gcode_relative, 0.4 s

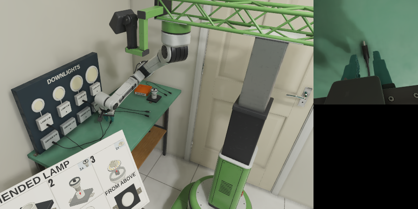R 730 106 40, 16 -32 -93, -90 -45 0, 28. Base. Camera -165 960 961, 44 -71 -55, -84 -54 2

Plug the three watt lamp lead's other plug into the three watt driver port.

G91 G1 X2.9 Y-5.7 Z-19.3
